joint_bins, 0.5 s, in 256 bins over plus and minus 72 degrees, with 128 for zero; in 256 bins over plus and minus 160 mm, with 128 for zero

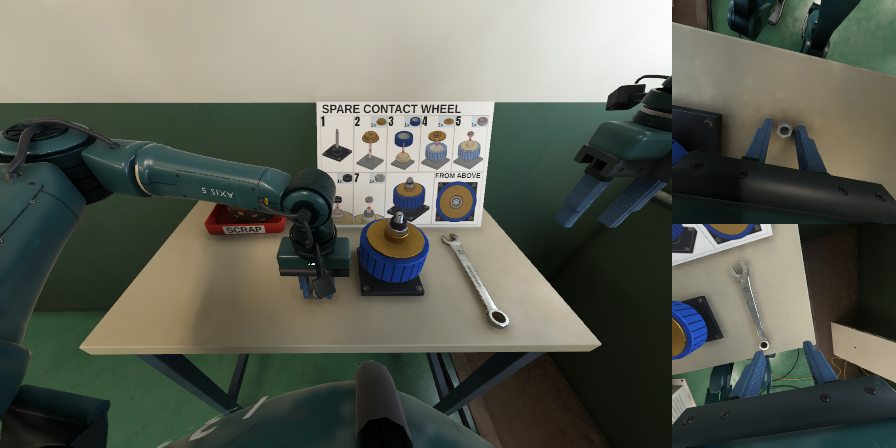R joints 137 59 -116 104 -65 99 34, 408 -304 190, 0 0 -100, 14 -99 0, 53. L joints 100 32 -100 121 -85 82 -85, 349 80 14, -1 0 -100, -13 99 0, 32. Torso joints 246. Base. Head 8 40. Camera 114 12 384, 76 11 -64, 14 -99 0

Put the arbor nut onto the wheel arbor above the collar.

128 128 128 128 128 128 128 122 128 128 128 128 128 128 128 29 128 128 128 128 128 128
